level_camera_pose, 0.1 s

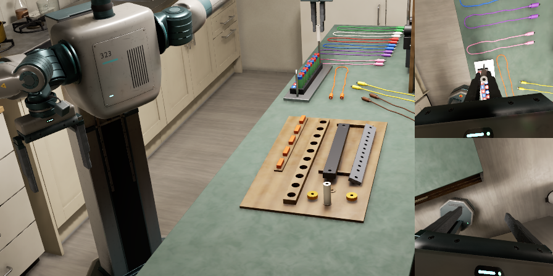R -429 692 1204, 0 100 0, -79 0 -62, 128. L 365 783 2339, 0 100 0, 91 0 -42, 19. Base. Camera 960, -5 47 88, 99 11 0
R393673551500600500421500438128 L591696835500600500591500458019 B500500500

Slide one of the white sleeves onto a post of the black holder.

L591697835500600500591500458000
